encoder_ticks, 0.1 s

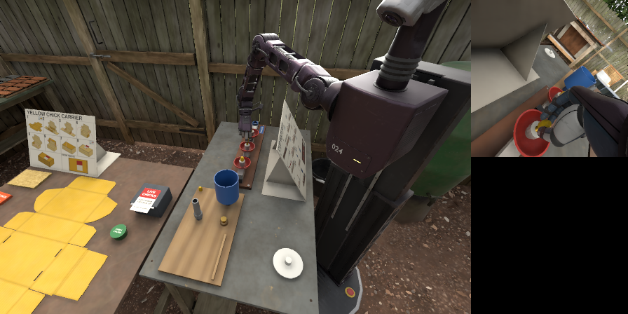R joints 15 108 -100 89 17 52 17, 105 -491 133, 0 0 -100, 55 83 0, 10, tips 13 26 104, 20 47 105, 5 50 105, -8 35 49, -18 35 44. Torso joints 731. Base. Camera 603 221 758, -39 -65 -65, -85 53 -3
2218,3282,909,3061,2241,2640,2245,10,13,26,104,20,47,105,5,50,105,-8,35,49,-18,35,44,731,0,0,2048

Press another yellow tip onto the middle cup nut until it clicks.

2219,3278,908,3059,2242,2639,2244,0,13,33,102,19,44,104,5,47,103,-9,36,48,-18,35,44,731,0,0,2048
